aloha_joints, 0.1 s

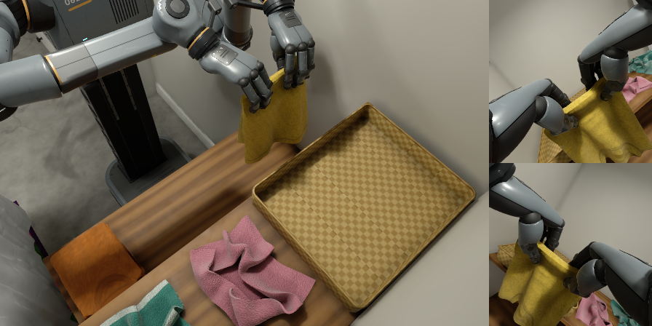R joints 95 47 -77 114 39 -70 91, 599 93 1395, 39 19 -90, 89 17 42, 3, tips 18 41 122, 25 61 125, 6 60 124, -13 54 121. L joints 38 15 0 124 21 -96 16, 604 171 1394, 39 -20 -90, -89 17 -43, 3, tips 16 -35 124, 24 -54 125, 6 -54 126, -13 -49 122. Torso joints 865. Base. Camera 957 -260 2010, -37 33 -87, 64 77 2
[0.666, 0.259, 0.006, 2.168, 0.366, -1.669, 0.279, 0.03, 0.016, -0.035, 0.124, 0.024, -0.054, 0.125, 0.006, -0.054, 0.126, -0.013, -0.049, 0.122, 1.653, 0.814, -1.336, 1.994, 0.688, -1.216, 1.592, 0.03, 0.018, 0.041, 0.122, 0.025, 0.061, 0.125, 0.006, 0.060, 0.124, -0.013, 0.054, 0.121, 0.865, 0.000, 0.000, 0.000]

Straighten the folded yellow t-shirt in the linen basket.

[0.667, 0.259, 0.007, 2.170, 0.366, -1.670, 0.279, 0.00, 0.020, -0.062, 0.114, 0.023, -0.038, 0.118, 0.006, -0.044, 0.121, -0.013, -0.048, 0.121, 1.654, 0.815, -1.335, 1.995, 0.689, -1.217, 1.593, 0.00, 0.020, 0.058, 0.115, 0.024, 0.045, 0.120, 0.006, 0.054, 0.122, -0.013, 0.054, 0.121, 0.865, 0.000, 0.000, 0.000]
